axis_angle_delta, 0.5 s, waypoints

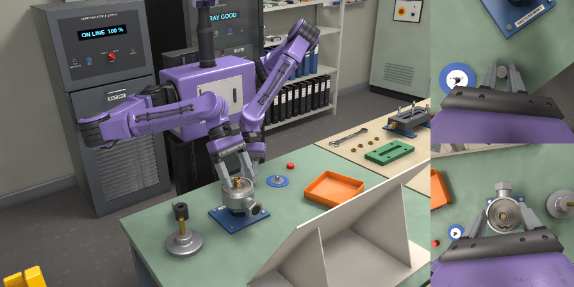R 521 -201 128, 48 5 -87, 10 -99 0, 70. L 407 -84 21, 38 -37 -85, -70 -71 0, 25. Camera 1247 -691 666, -78 45 -44, 53 85 -7

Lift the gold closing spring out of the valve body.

right position: 0.0 0.0 -0.1; gripper: 0.0
left position: 0.0 0.0 0.0; gripper: 5.2
